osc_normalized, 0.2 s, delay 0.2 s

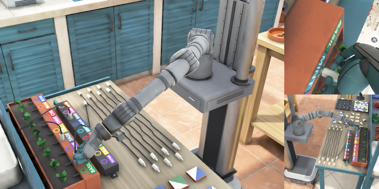R 743 202 94, 62 -57 -54, 65 76 -6, 5, tips 13 26 90, 16 49 92, 6 38 53. Base. Camera 955 982 841, -44 -72 -54, -85 52 0

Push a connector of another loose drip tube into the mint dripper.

[0.005, -0.001, 0.064, 0.034, -0.010, -0.030, 0.74, 0.000, 0.000, 0.000, -0.001, 0.007, 0.000, 0.000, 0.000, 0.000, 0.000, 0.000, 0.000]
